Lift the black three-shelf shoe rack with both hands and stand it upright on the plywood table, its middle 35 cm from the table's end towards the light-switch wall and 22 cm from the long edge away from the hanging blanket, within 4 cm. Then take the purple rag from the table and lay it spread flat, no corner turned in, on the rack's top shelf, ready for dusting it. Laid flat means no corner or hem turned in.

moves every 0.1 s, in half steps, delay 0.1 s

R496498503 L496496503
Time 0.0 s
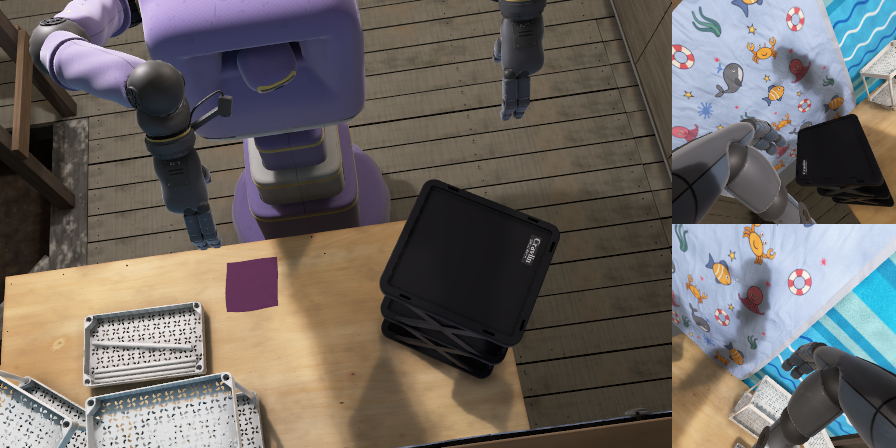C569 R437730344499600500512501401083t517489604i526592607m507592607e378716408 L550734396500600501487499599083t517511604i526408607m507408607e573737470

R496504503 L496504503e500514487
R496520503e502528492 L497518501e502546470
R497536501e500546487 L498536499e501572458
R496546498e498552486 L498546499e501580458
R496546500e495550488 L496546503e499578462
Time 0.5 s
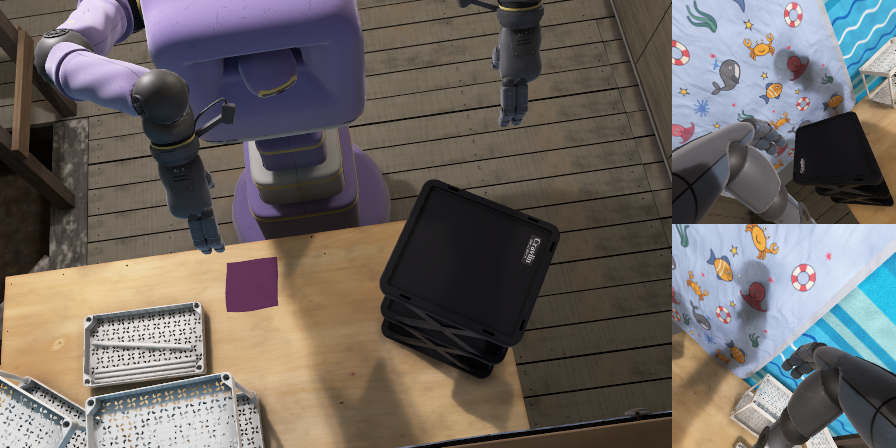C569 R438738343499600501512501401083t517489604i526592607m507592607e377724406 L550742395500600501487499599083t517511604i526408607m507408607e574751463

R495538506e496548489 L496538504500500500500e495572460
R496522509e504540493 L496524507e491560455
Re506522496 Le491536464
hold
hold
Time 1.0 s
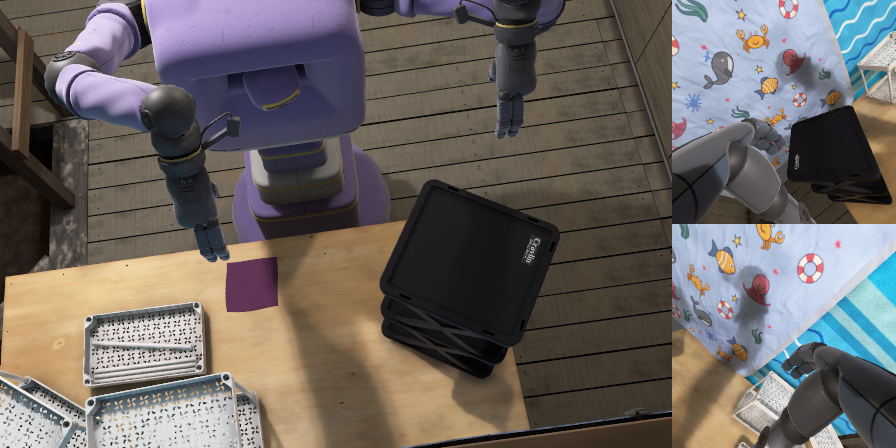C569 R438743344499600500512501401083t517489604i526592607m507592607e377732405 L550748396500600501487499599083t517511604i526408607m507408607e573763455

hold
hold
R498504499497498496500t500501500 L505504494497502501500t500499500
R502506501496494496500t500508502i500494501m500497500 L517508488492506503500t500492502i500506501m500503500e510508521
R506510501490490493500t500504501i500495500m500495500 L533516478487508504500t500496501i500505500m500505500e516516535
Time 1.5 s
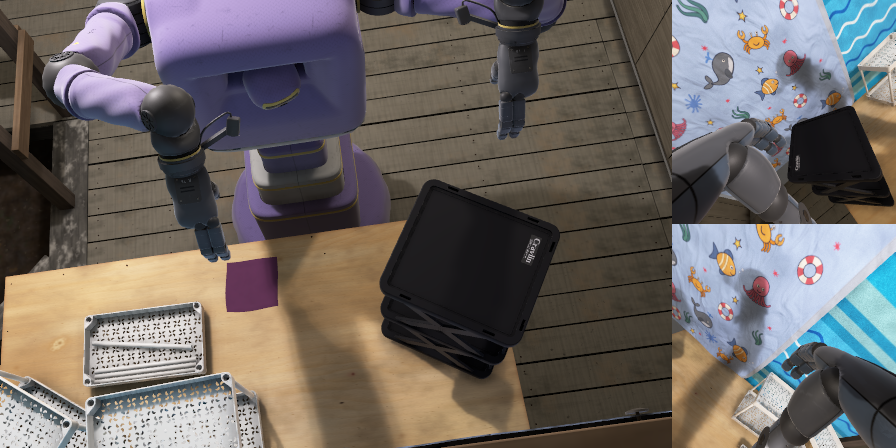C569 R438744343500600499513499401083t517490604i526592607m507592607e376732404 L552749395500600499488501599083t517510604i526408607m507408607e573764455

R509516500486486488500t500505501 L546524470481512506500t500495501
R513524497483482485500t500503500i500496500m500496500 L554532460476516508500t500497500i500504500m500504500
R514528494481480484500t500507501i500496500m500498500 L559536453472516511500t500493501i500504500m500502500
R518532496480478481500t500520502i500487501m500493501 L560536456470516510500t500480502i500513501m500507501
R520532496480478481500t500504500i500495500m500496500 L556534459470518510500t500496500i500504500m500504500
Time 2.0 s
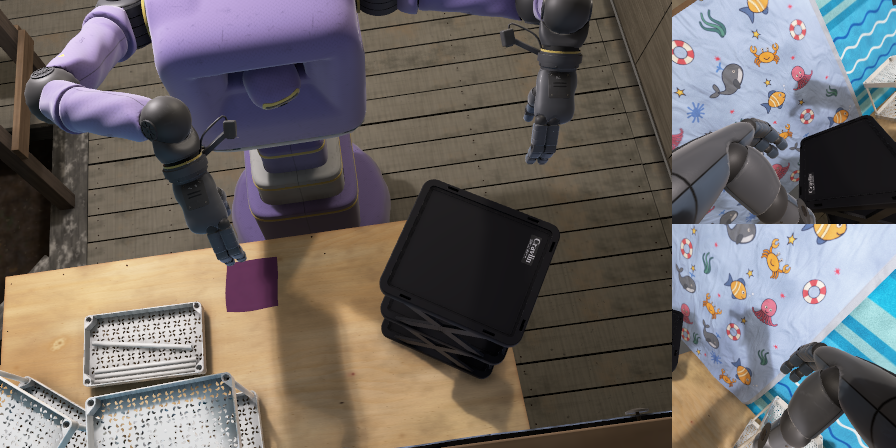C569 R443752342516597484529480406066t517502607i526583607m507583607e363740401 L567759382489597477502523597066t517498607i526417607m507417607e578772468

R520534496479478483500t500500499i500496500m500496500 L550532462472516511500t500500499i500504500m500504500
R521536495479478483500i500497499m500497499 L546534465472514511500i500503499m500503499
R522538491479478480500t500500499i500496499m500496499 L543532468472514511500t500500499i500504499m500504499
R522540491479478480500t500503500i500496500m500496500 L541530471472514511500t500497500i500504500m500504500
R524544492479478483500t500504500i500495500m500495500 L535528475473514509500t500496500i500505500m500505500
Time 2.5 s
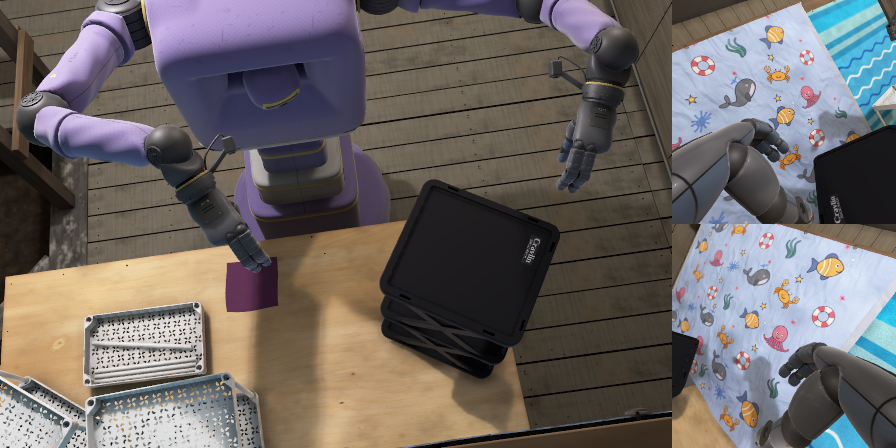C569 R451762339537588471542457421057t517504606i526577606m507577606e355753397 L580768372475586456512548587057t517496606i526423606m507423606e579778472

R529546492479478483500t500506500i500495500m500497500 L533530478476512508500t500494500i500505500m500503500
R531550491479478480500t501519498i500487498m500493499 L531530482476512508500t501481498i500513498m500507499
R532552489479478480500t500505500i500496500m500498500 L529530486476510508500t500495500i500504500m500502500e495522479
R537556489478480482500t500497500i500501500 L529532492476510508500t500503500i500500501
R542558492478480482500i500503501 L527534495477510506500i500497501
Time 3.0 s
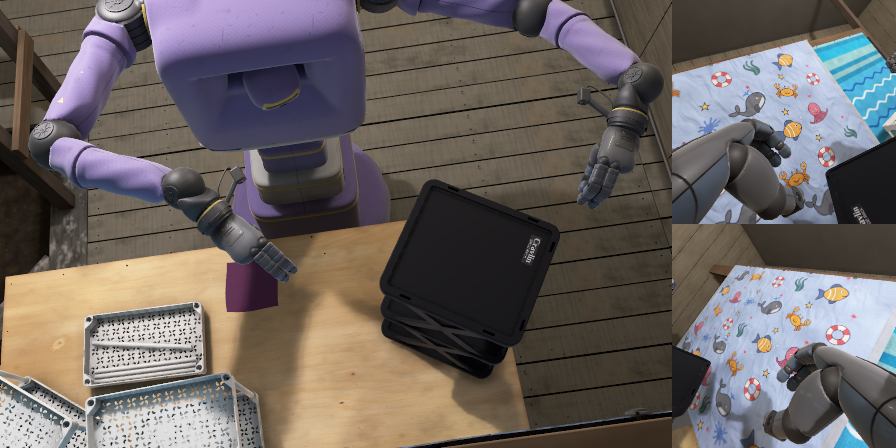C569 R461776336558574465548435441041t517514606i526570606m507570606e355771394 L590776366462571441516568572041t517486606i526430606m507430606e578785467

R545564495478480482500 L524540501475510505500i500498500
R548568497478480482500e545612500 L522544504472508506500
R551570501476482481500e558622509 L519552512471506508500e480552472
R551570505477486479500e564612519 L513558515470506507500e475560470
R550568512479490480500 L504566518469506509500e470562470
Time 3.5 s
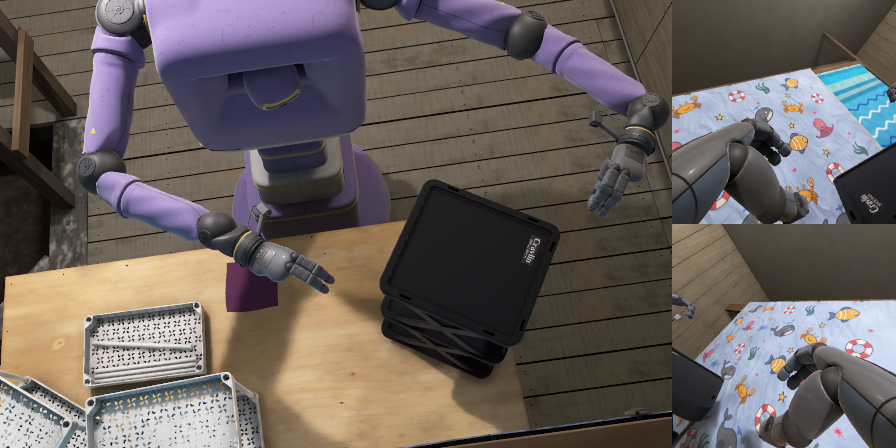C569 R474793335574557463544418463048t517509606i526572607m507572607e364794394 L596788367454554429516583553048t517491606i526428606m507428606e575794463

R549562518479492483500 L495566520467506508500e467560468
R545554522481492484500 L485568521467506508500e464556469
R538548526483494485500e550540521 L478566522469506509500e464548469
R532540525486496488500 L475558519471504508500e467536468
R524530523487498489500 L472546515474502507500e474522471
